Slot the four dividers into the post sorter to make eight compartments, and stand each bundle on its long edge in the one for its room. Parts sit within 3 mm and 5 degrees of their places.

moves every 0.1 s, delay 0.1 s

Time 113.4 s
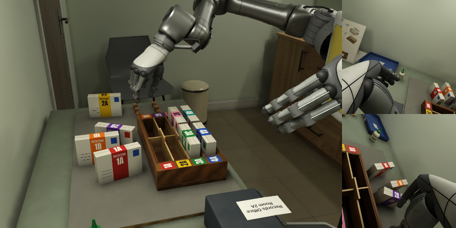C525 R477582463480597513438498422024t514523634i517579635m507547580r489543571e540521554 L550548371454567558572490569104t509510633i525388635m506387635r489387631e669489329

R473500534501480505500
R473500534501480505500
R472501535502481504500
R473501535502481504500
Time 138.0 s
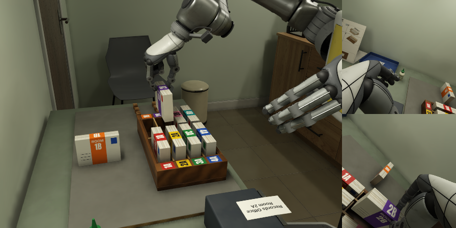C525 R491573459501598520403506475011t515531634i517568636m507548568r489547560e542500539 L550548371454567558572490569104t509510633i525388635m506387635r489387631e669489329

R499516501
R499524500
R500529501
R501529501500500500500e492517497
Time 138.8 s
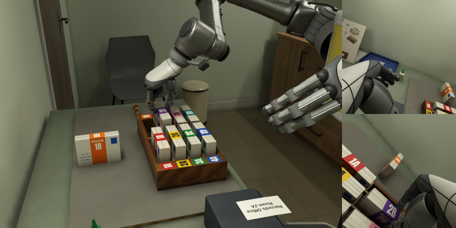C525 R490592459502598522403508476011t515531634i517568636m507548568r489547560e537510537 L550549371454567558572490569104t509510633i525388635m506387635r489387631e669488329

R501509501
R501504501
hold
hold
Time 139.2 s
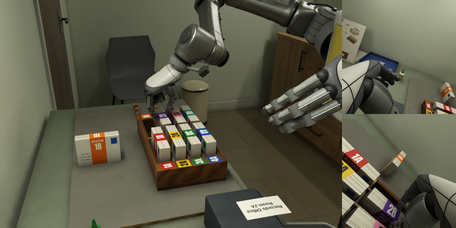C525 R490595459502598522403508475011t515531634i517568636m507548568r489547560e536512537 L550548371454567558572490569104t509510633i525388635m506387635r489387631e669488329

Rt502513497i501487496
R500499501t501504499i501496499
R499499500t500499500i501500500
R499498500i500501500
R500488500
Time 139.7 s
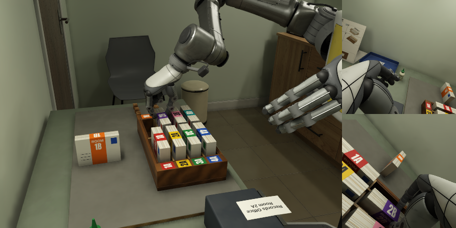C525 R490595459502598522403508475013t515529634i517569636m507548568r489547560e536512537 L550549371454567558572490569104t509510633i525388635m506387635r489387631e669488329

R499478500500498500500t500499500i500501500
R493473495500492501500t500497500i500503500
R488476491500485503500t499494500i500508500m500500503r500498504
R485482489501481503500t499493500i500509500m500498507r500497507e502495500
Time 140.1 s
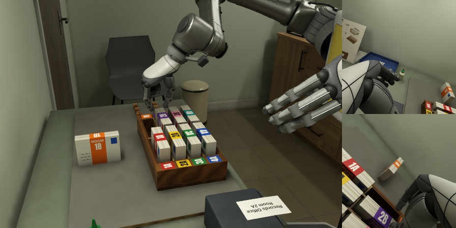C525 R488587457500598522405507468016t515527634i517571636m507548568r489547560e537509537 L550548371454567558572490569104t509510633i525388635m506387635r489387631e669488329

R485489490501480503500t499496500m499498508r500497507e501498500
R485493489500480503500t500499500i500502500m499499508r500499506e499502500
R485494489500480504500m499501505r500500504e498505501
R485496489500480504500m500501503r500500503e498506500
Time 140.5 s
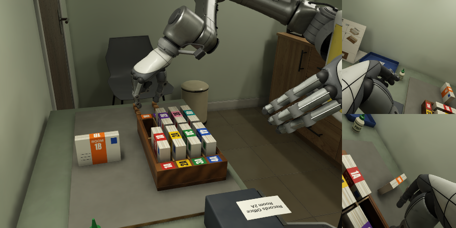C525 R481583452490597521418504443024t514523634i517579636m507546578r489544569e537508537 L550548371454567558572490569104t509510633i525388635m506387635r489387631e669489329

R484497490500481504500m500501502e498505498
R484498489500481503500
R484498489500480503500
R485499489500480503500
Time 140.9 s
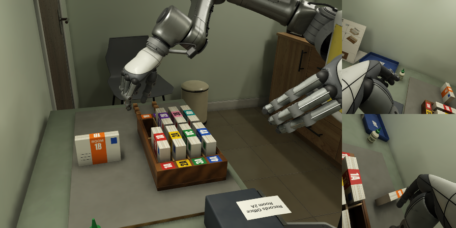C525 R473582447480596518437501422024t514523634i517579636m507547580r489543571e537509536 L550548371454567558572490569104t509510633i525388635m506387635r489387631e669489329

R484499490500480504500
R484499490500480504500
R484500489500480503500
R484501489500480503500
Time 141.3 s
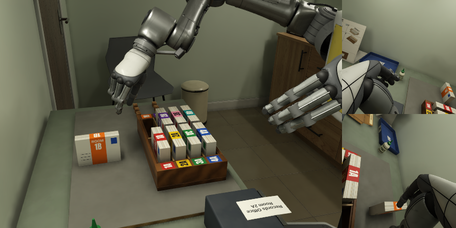C525 R466582442471595511462499408024t514523634i517579636m507547580r489543571e535511533 L550548371454567558572490569104t509510633i525388635m506387635r489387631e669489329

R484502490500480503500
R484503490500480504500
R484503491501480504500
R484505491501480504500
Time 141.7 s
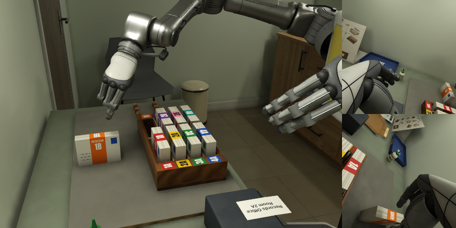C525 R459583437465594502489498401024t514523634i517579636m507547580r489543571e532517528 L550548371454567558572490569104t509510633i525388635m506387635r489387631e669489329

R485507490501480504500
R486510490500481503500
R487513492500483503500
R491517495500487503500
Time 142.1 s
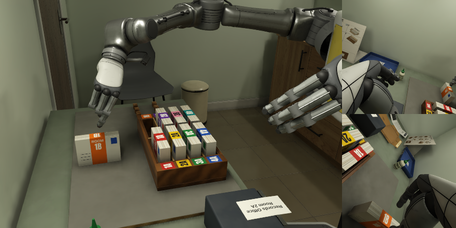C525 R452587432462592493516499401024t514523634i517579636m507547580r489543571e529530520 L550549371454567558572490569104t509510633i525388635m506387635r489387631e669489329

R495517497501492502500
R498511499
hold
hold
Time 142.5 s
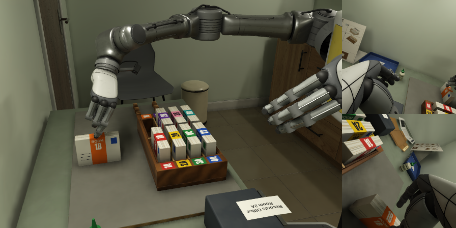C525 R449593431461591490526500404024t514523634i517579636m507547580r489543571e527538514 L550549371454567558572490569104t509510633i525388635m506387635r489387631e669489329

hold
hold
R502509502499500500500t500502500i499497499e500503499
R502517502t501505500i499494499
R502516502
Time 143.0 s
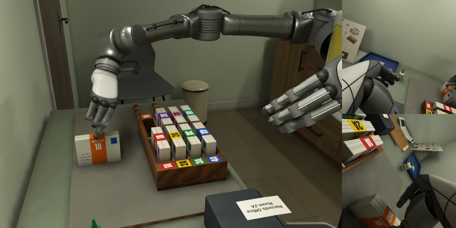C525 R449594431461591489526500403023t514523634i517578636m507547580r489543571e527538514 L550548371454567558572490569104t509510633i525388635m506387635r489387631e669489329

R501508502t501504500i500496500
Rt501503500i500496500
R502499501t501503500i500496500
Rt501504500i500496500
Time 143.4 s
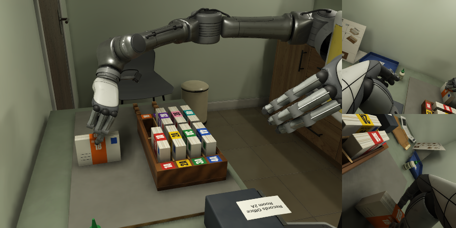C525 R449599431461591489526500403015t515529634i516573635m507547580r489543571e527541514 L550549371454567558572490569104t509510633i525388635m506387635r489387631e669489329

R501499501i500496500
Rt500499500i500499500
Rt500506498i501493498m500500499r500500499
Rt501513496i502487496m500500496r500500497
R501497501t501517495i502484495
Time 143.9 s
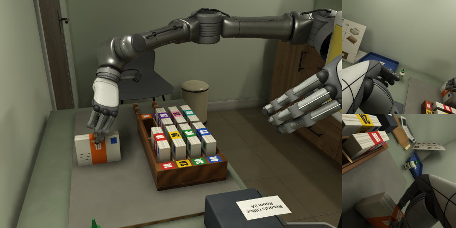C525 R449599431461591489526500403011t515531634i517569635m507547579r489543570e527541514 L550549371454567558572490569104t509510633i525388635m506387635r489387631e669489329

R502487501500501500500t501516495m500500497r500500497
R502476501500503500500t501516496m500500497r500500497
R503469501500509501500t501516496m500500497r500500497
R505468502500515500500t501516496m500500497r500500497
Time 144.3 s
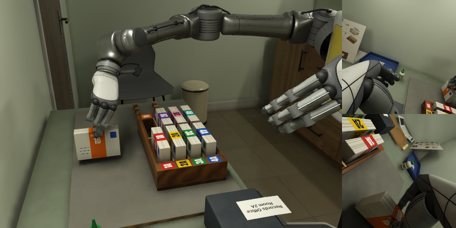C525 R449593431461591490523500403010t516532634i516569635m507547575r489544566e527538515 L550549371454567558572490569104t509510633i525388635m506387635r489387631e669489329

R506469502501518500500t501516495m500500497r500501497e506462509
R506472503501519500500t501516495m500500497r500501497e506461504
R507474503500520500500t501516495m500500497r500501497e508460502
R509476505500520499500t501515496m500500497r500501498
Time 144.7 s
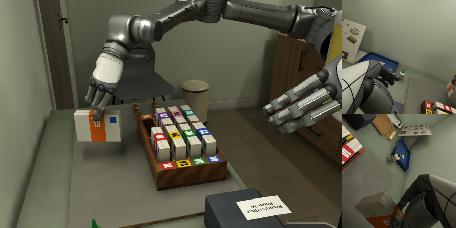C525 R451581432460591502497501400010t516532634i516569635m507548571r489544562e529523519 L550549371454567558572490569104t509510633i525388635m506387635r489387631e669489329

R511477506500520499500t501515496i503484495m500501497
R512478507501520500500t501515496r500502499
R514480507501520500500t501516495
R515481509501520500500t501516495
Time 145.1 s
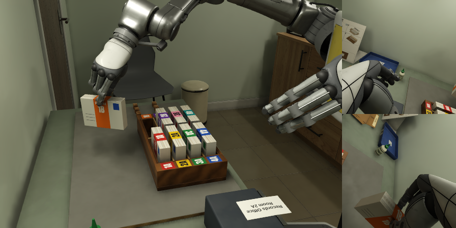C525 R455572435462592514469502405010t516532634i517569635m507548568r489546560e534508519 L550548371454567558572490569104t509510633i525388635m506387635r489387631e669489329

R517484510500520499500t501516495
R518486511500520499500t501515496
R519489512501520499500t501515496e510480497
R519490513501520500500t501515496e510480496
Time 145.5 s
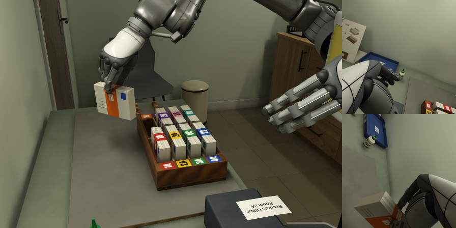C525 R462566439469592524444503417010t516532634i517569635m507549568r489547560e538498520 L550549371454567558572490569104t509510633i525388635m506387635r489387631e669489329

R520493513501520500500t501516495
R521495513501520499500t501516495
R521498513501520499500t501516495
R521499513501520499500t501515496
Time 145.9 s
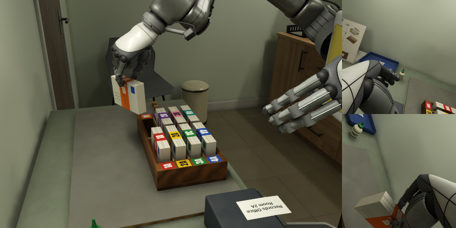C525 R470564445477592533423504436010t516532634i517569635m507549568r489547560e542490519 L550549371454567558572490569104t509510633i525388635m506387635r489387631e669489329

R520502513501520499500t501515496
R520505513501520499500t501515496e505491488
R518511512501519499500t501516495
R516517511501517499500t501516495
